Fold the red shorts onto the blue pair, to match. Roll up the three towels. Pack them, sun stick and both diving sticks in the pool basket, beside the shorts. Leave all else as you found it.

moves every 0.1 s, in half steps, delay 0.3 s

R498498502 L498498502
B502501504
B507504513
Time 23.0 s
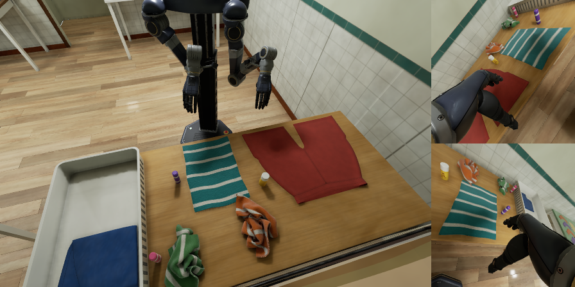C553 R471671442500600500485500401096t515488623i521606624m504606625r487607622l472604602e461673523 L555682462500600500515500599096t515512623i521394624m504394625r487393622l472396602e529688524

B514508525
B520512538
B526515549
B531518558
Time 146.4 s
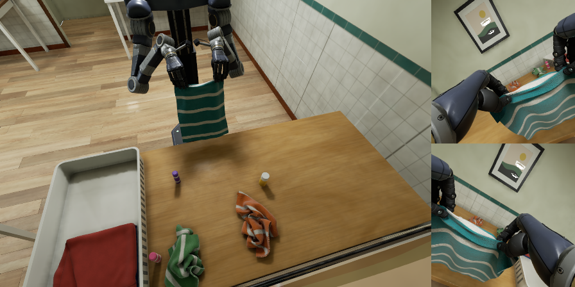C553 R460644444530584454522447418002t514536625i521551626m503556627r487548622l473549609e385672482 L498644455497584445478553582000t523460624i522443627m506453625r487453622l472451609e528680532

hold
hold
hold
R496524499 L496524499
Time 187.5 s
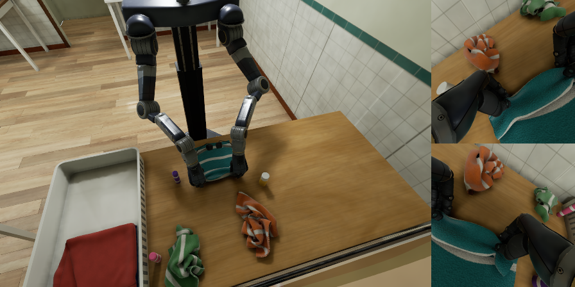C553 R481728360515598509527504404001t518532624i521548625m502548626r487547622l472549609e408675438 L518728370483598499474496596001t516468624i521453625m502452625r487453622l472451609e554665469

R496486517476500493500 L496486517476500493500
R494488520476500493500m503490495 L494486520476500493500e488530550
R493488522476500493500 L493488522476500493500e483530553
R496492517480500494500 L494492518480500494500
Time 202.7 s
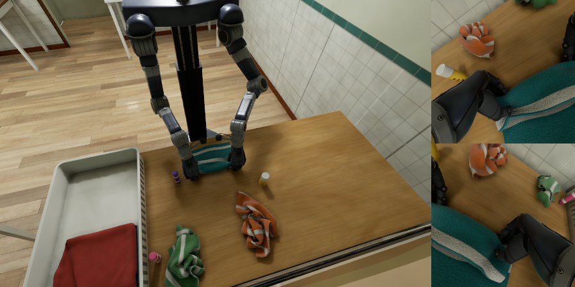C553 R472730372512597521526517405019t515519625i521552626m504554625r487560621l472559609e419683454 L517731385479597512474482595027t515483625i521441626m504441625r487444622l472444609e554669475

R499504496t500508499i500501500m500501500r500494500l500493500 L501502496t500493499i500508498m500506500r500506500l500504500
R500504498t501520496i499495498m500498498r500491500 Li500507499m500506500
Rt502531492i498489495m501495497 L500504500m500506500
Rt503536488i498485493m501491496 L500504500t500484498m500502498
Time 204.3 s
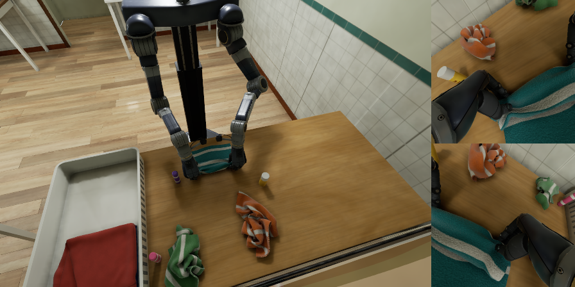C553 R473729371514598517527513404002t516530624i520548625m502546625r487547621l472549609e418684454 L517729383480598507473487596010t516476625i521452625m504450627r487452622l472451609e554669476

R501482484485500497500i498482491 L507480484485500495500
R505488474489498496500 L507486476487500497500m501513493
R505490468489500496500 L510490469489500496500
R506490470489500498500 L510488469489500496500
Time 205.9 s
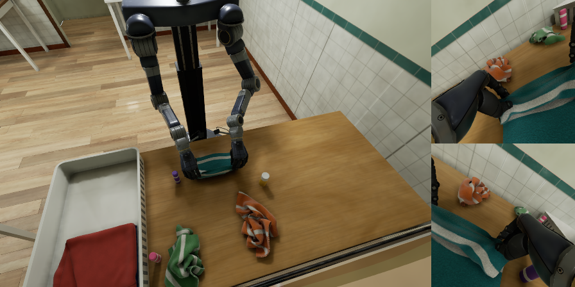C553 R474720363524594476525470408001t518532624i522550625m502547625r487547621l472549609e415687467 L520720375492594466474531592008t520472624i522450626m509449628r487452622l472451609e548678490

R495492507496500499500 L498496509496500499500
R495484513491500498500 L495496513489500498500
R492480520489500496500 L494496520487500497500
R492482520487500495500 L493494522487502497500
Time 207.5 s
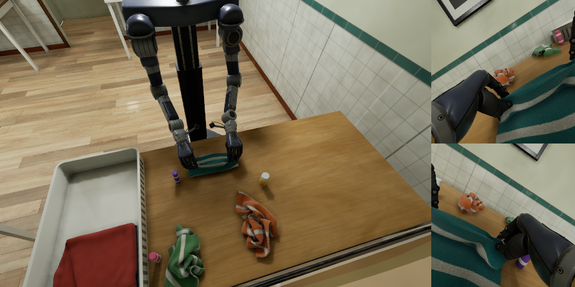C553 R469718377531580449522442422001t518533624i522550626m502547625r487547621l472549609e410687491 L515720388498580440478558578007t520471624i522450626m509449628r487452622l472451609e525687516

R494516522491500498500 L494512522489500498500
R496514519491500498500 L494510520493500497500
R496516519494500499500e523492522 L496510517496500499500
R494518520496500499500e520492518 L498512517494500499500
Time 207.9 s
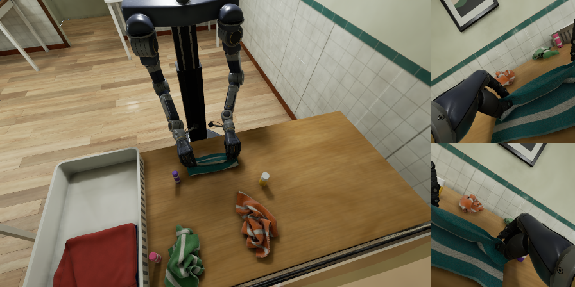C553 R467722381533576444520436426001t518533624i522550626m502547625r487547621l472549609e414685499 L514723393500575434480564574007t520471624i522449626m509449628r487452622l472451609e530685519

R493514516e515494513 L497512515e526494496
R496508509498500498500 L498506509498500498500e517496494
hold
hold
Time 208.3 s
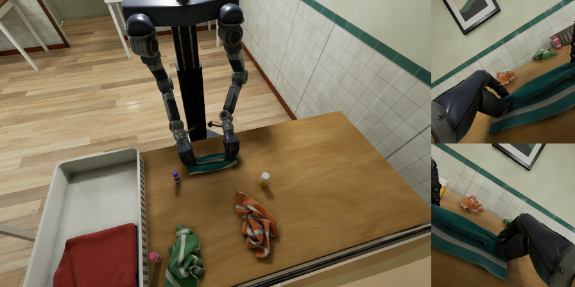C553 R467725385534573441520433428001t518533624i522551626m502547625r487547621l472549609e418684503 L513725396500573432480567572007t520471624i522449626m509449628r487452622l472451609e536684519

Lr501501499
R498500502502500502500t501527489i497482492m502493496r500501501l500502500 L499500504502498500500t499470488i497518491m496512493r501500500l500499500
R498502502509500504500t499513495i499498498m501505499r499512502l498510502 L496500509509498502500t497484495i499501499m496500497r499489501l497491502
R498502502513500505500t497491500i499518501m501525503r499523502l498522502 L494500511513500503500t495505500i499482501m497482499r499479501l498475502e506498507
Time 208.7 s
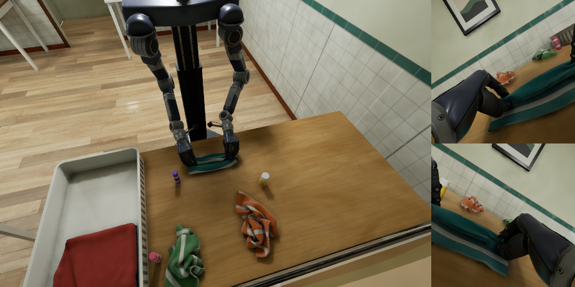C553 R467725385534573441519433429001t518533624i522551626m502547625r487547621l472549609e419684503 L513726396500573431481567571007t520471624i522449626m509449628r487452622l472451609e536684519

R498498500513500503500t497481500i500525500m501532502r499529500l500528500 L496498509513500503500t495515500i499473499m498478498r500472499l500473500e507498503
R498494498513500503500t497476501i499526499m501521499r501518499 L498496502513500503500t495518500i499476498m498478497l502481499e502500500
R500494500513500503500t499486501m501511498l502509499 L498494500513500503500t498514500i500484498m499485497
R502494500513500503500t500496500i500506499r501505499l502506499 L498494500513500503500t500505500i500495499m500494499r501496499l502494499
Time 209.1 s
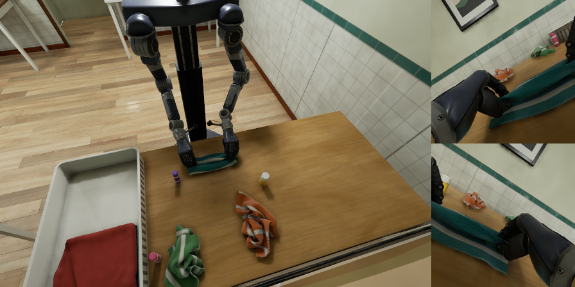C553 R466726386532578447521439423026t516527624i521566627m503569628r486569623l470570611e414684502 L512726398499578438478561576029t516476624i521433627m505432627r486431623l470429611e537683520

R502494500513500503500l501504499 L500494498513500503500t501500500i500501500e508498490
R502494500513500503500 L500496498513500503500
R500496500513500503500 L500496500513500503500m500501500e515498486
R502496500511500504500 L500496500513500503500t500499500
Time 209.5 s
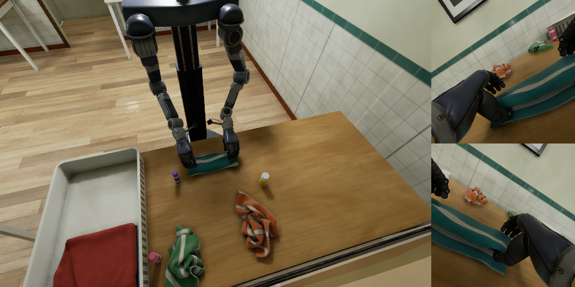C553 R466725385530584455522448418052t515513624i521580625m504580626r487580622l473582610e405685496 L512725398497584446477552582054t515488624i521419625m504419625r488420621l472418610e537683519

R502498500511500504500 L500496500511500504500
R500498498513500503500 L500496500511500504500
R500498500513500505500 L500498500513500503500
R502496500513500505500 L500498498513500503500
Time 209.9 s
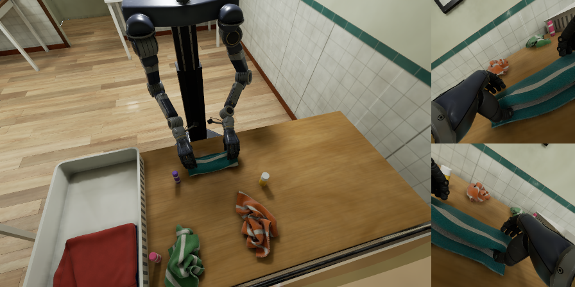C553 R466725385528589464524457413052t515514624i521580625m504580626r487581622l472583609e405686493 L512725398495589454476543587052t515487624i521420625m504420625r488420621l473418609e540683516

R500498498513500503500 L500498498513500503500
R500500500513500503500 L500500500513500503500
R500500502513500503500 L498500502513500503500
R499500504511500502500 L499500504511500502500
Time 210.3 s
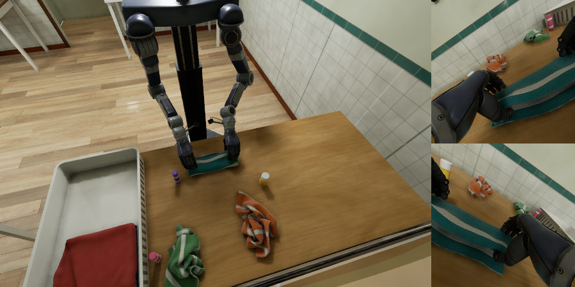C553 R467725385525593473525467409052t515514624i521580625m504580626r487581622l472583609e407687490 L512725397492593464475533591052t515487624i521420625m504420625r488420621l473418609e542683512

L499500504504500501500
hold
hold
R501504494487500497500 L503504493487500497500
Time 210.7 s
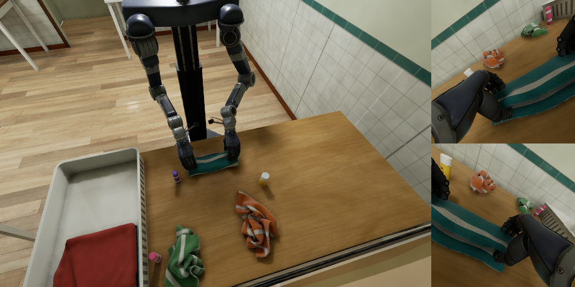C553 R467725386523595480525474407052t515514624i521580625m504580626r487581622l472583609e408687488 L512725398490595471474526593052t515487624i521420625m504420625r488420621l473418609e544682509

R505510485476498495500 L505508485476500495500
R506508480478498494500 L504506481480502494500
R507500476487500495500 L505502476487502497500
R506496472493500497500 L506498472494500499500
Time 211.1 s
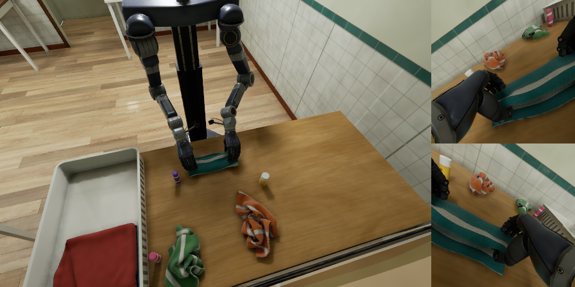C553 R467726383525593472525466410052t515514624i521580625m504580626r487581622l472583609e407687489 L513726396492592462475535590052t515487624i521420625m504420625r488420621l473418609e540683512

R506494472 L507494474
R507488474502502502500 L507488476502500500500
R507482476507500503500 L509482476506500501500
R507480476509500502500 L507480476509500502500
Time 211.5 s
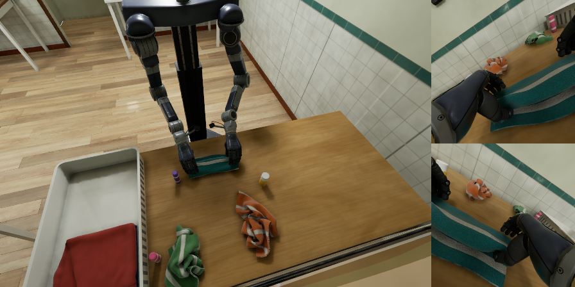C553 R469726377527590466525460412052t515513624i521580625m504580626r487581622l472583609e410688485 L514726390493590457476540588052t515487624i521420625m504420625r488420621l473418609e536685510

R507482476511500502500 L507482474509500504500
R507484474511500504500 L507484474509500502500
R508488472511500504500 L506486472511500502500
R508490472509500502500 L506490472511500502500
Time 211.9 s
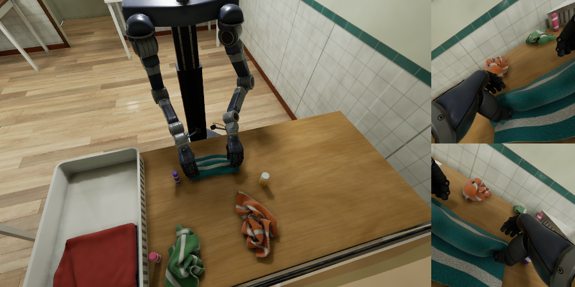C553 R471723371526593472525466409052t515513624i521580625m504580626r487581622l472583609e414688479 L516723384492593463475534591052t515487624i521420625m504420625r488420621l473418609e544682500

R506490472509500502500e531494463 L508490472509500502500
R506492470509500502500 L508492472509500502500
R508494472509500502500 L508494472509500504500
R506496470509500502500 L508496472509500502500
